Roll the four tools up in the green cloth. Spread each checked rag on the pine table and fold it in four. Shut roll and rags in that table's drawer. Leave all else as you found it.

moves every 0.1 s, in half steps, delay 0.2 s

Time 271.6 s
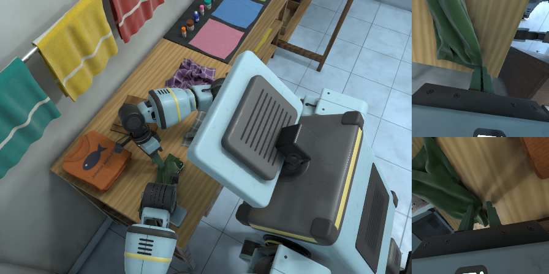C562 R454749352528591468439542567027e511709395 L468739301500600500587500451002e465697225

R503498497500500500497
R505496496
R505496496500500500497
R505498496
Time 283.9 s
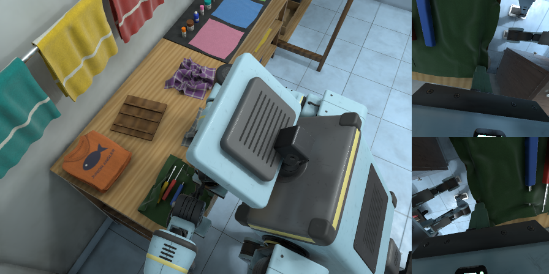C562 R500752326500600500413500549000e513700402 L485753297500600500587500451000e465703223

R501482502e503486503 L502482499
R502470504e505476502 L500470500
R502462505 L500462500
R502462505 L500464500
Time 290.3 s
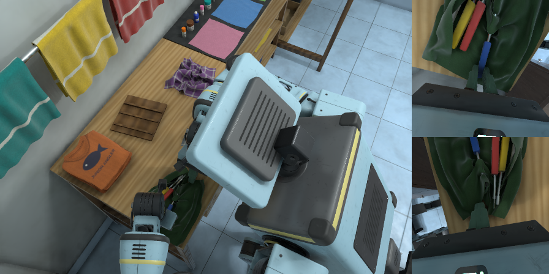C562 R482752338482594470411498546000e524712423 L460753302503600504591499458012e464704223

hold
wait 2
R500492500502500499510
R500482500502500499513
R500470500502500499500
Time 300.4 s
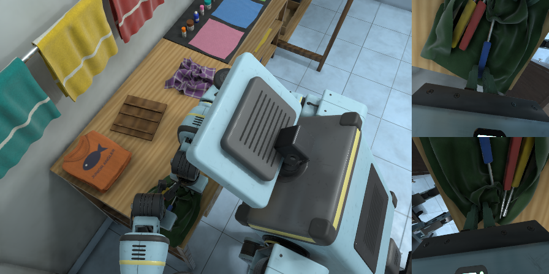C562 R482753330499600500411499546012e512703400 L460753302503600504591499458012e465704223

R501502502
hold
hold
hold
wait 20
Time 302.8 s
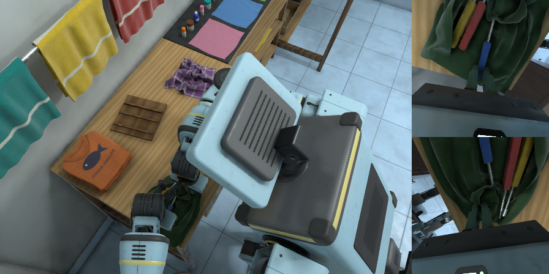C562 R482753330499600500411499546008e512703400 L460753302503600504591499458012e465704223

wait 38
R499500503 L500500500500500500490
R498498505 L502498499
R500496509 L505498496500502500500
R500494511 L506498495
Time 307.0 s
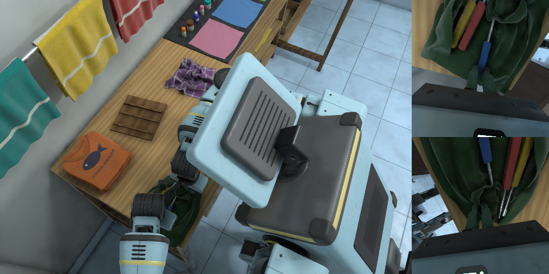C562 R482753330499600500411499546008e512703401 L460753302503600504591499458012e465704223

R499492512 L506496495
R497490512 L506496495500502500500
R497490512 L506498495
R499492512 L506498495
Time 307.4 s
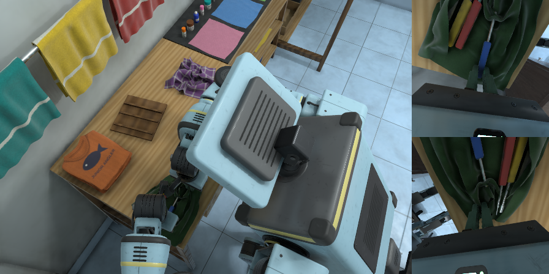C562 R481751333499600500411499546007e513703403 L462752300503600504590500456012e465704222

R500494509500500500495 L505498496500502500500
R500496504 L504498498
hold
hold
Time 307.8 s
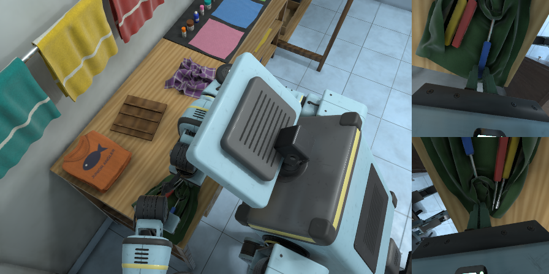C562 R481750335499600500411499546002e514702404 L463752300503600504590500455012e466704221

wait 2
R501500502
R502500505498500501500e503496507
R504500509e507496515
R505500511498500501500e507498516
R508502514498500501500
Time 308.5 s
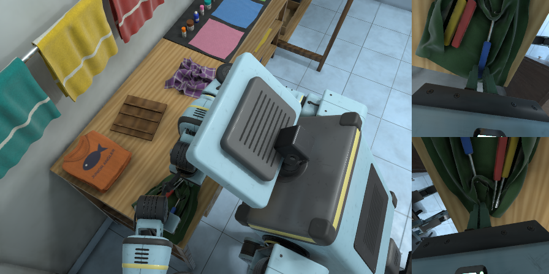C562 R482750336499600499411499546002e515702406 L463752300503600504590499455012e465704221

R510502517498500501500
R510502522498500501500
R511502526
R514502527502500499500
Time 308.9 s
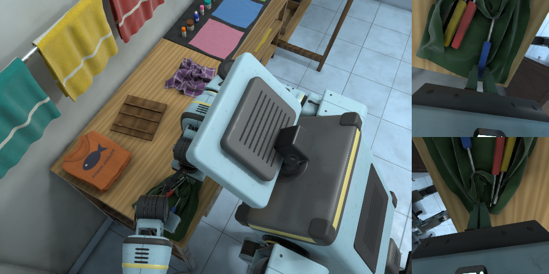C562 R483750338497600496411499546002e517702410 L463752301503600505589500455012e465704221

R516504530502500499500
R515504533
R514504531503502497500
R513504529503502497500
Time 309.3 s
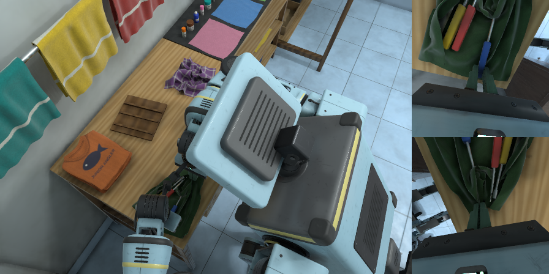C562 R485750341495600493411499546002e519703415 L464752301504600506589500455012e465704221

R514504531
R513504529507500497500
R510504526507500497500
hold
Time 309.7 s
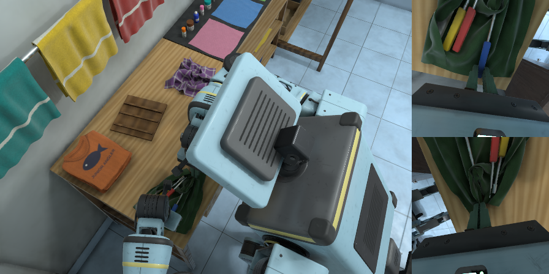C562 R486750343494599490411499546002e521704419 L464752302504600508589500455012e465704221

R506500513
hold
hold
hold
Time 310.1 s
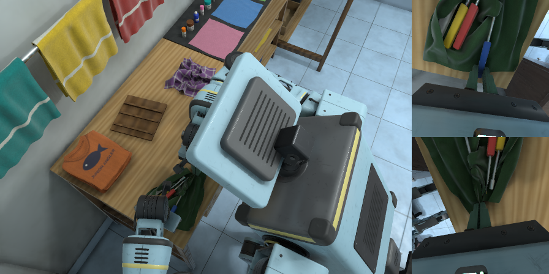C562 R487750345495599491411499546002e522704419 L464752301504600507589500455012e465704221

hold
hold
hold
hold
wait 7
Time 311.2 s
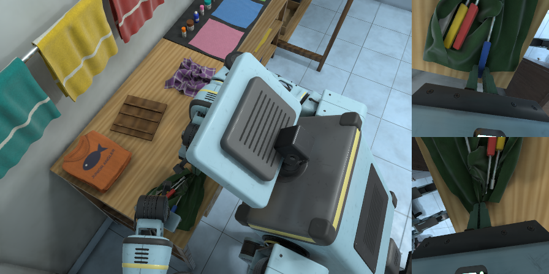C562 R487750345495599491411499546002e522704419 L464752301504600507589500455012e465704221

hold
hold
hold
hold
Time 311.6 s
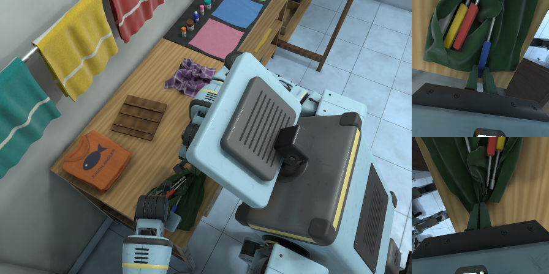C562 R487750345495599491411499546002e522704419 L464752301504600507589500455012e465704221

hold
hold
hold
hold
hold
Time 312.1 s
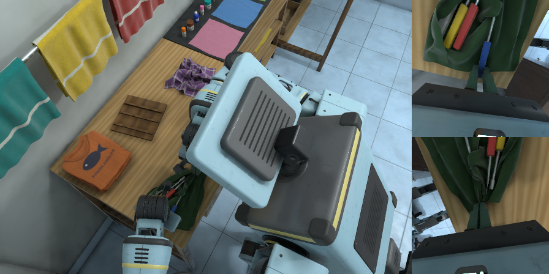C562 R487750345495599491411499546002e522704419 L464752301504600507589500455012e465704221

hold
hold
hold
hold
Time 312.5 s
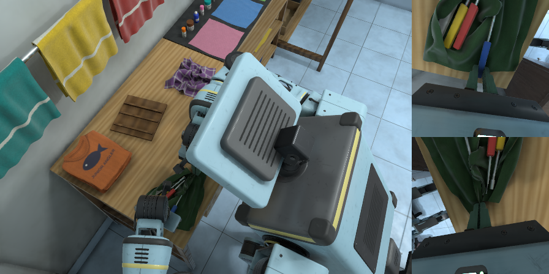C562 R487750345495599491411499546002e522704419 L464752301504600507589500455012e465704221

hold
hold
hold
hold
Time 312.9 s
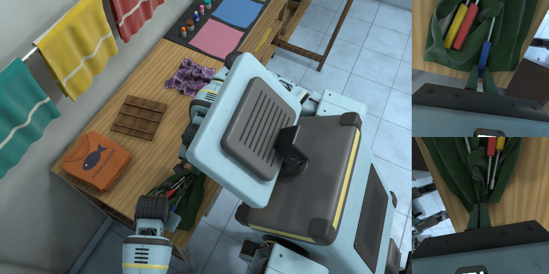C562 R487750345495599491411499546002e522704419 L464752301504600507589500455012e465704221

hold
hold
hold
hold
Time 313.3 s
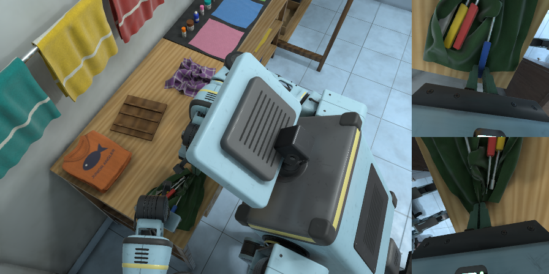C562 R487750345495599491411499546002e522704419 L464752301504600507589500455012e465704221

hold
hold
hold
hold
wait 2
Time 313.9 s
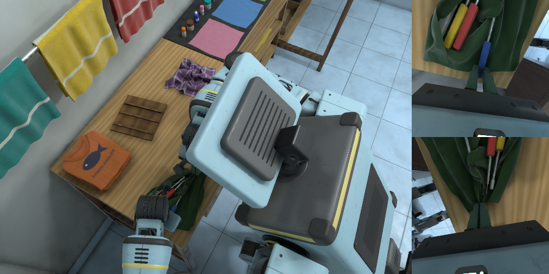C562 R487750345495599491411499546002e522704419 L464752301504600507589500455012e465704221

hold
hold
hold
hold
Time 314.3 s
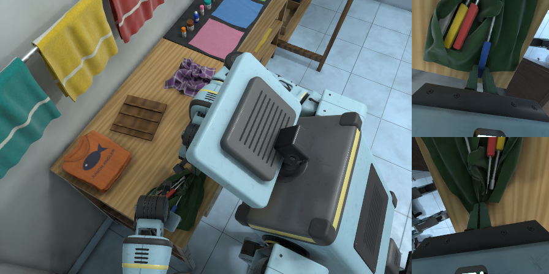C562 R487750345495599491411499546002e522704419 L464752301504600507589500455012e465704221

hold
hold
hold
hold
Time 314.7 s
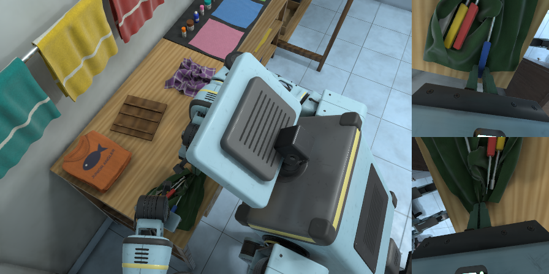C562 R487750345495599491411499546002e522704419 L464752301504600507589500455012e465704221

hold
hold
hold
hold
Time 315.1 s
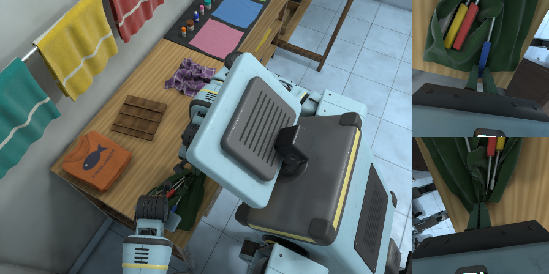C562 R487750345495599491411499546002e522704419 L464752301504600507589500455012e465704221

hold
hold
hold
hold
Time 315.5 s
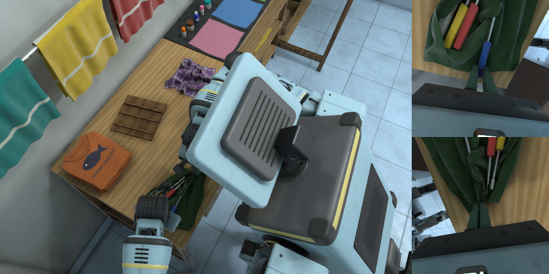C562 R487750345495599491411499546002e522704419 L464752301504600507589500455012e465704221

hold
hold
hold
hold
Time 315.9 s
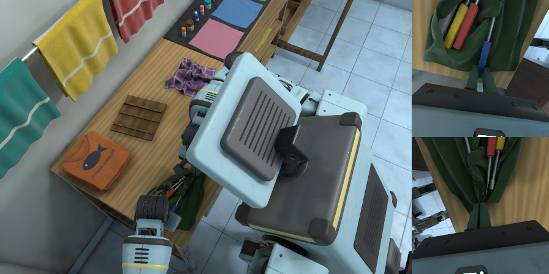C562 R487750345495599491411499546002e522704419 L464752301504600507589500455012e465704221

hold
hold
hold
hold
hold
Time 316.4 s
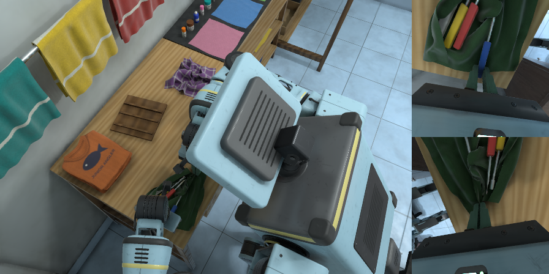C562 R487750345495599491411499546002e522704419 L464752301504600507589500455012e465704221

hold
hold
hold
hold
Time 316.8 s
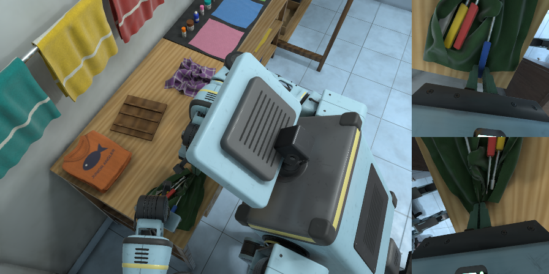C562 R487750345495599491411499546002e522704419 L464752301504600507589500455012e465704221

hold
hold
hold
hold
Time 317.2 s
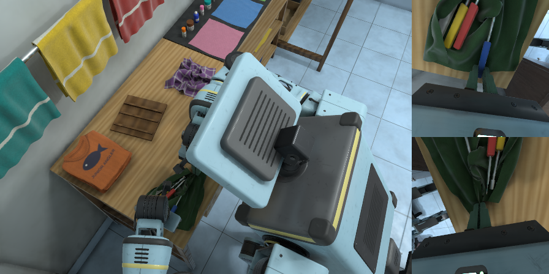C562 R487750345495599491411499546002e522704419 L464752301504600507589500455012e465704221

hold
hold
hold
hold
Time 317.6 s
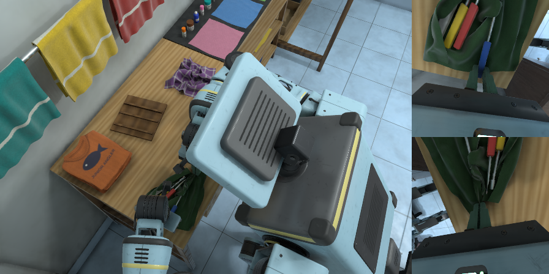C562 R487750345495599491411499546002e522704419 L464752301504600507589500455012e465704221

hold
hold
hold
hold
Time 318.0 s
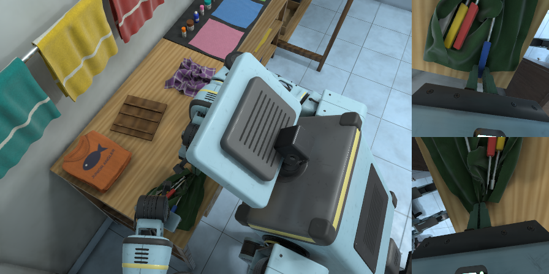C562 R487750345495599491411499546002e522704419 L464752301504600507589500455012e465704221

hold
hold
hold
hold
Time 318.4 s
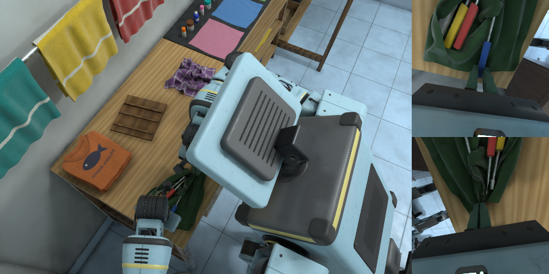C562 R487750345495599491411499546002e522704419 L464752301504600507589500455012e465704221

hold
hold
hold
hold
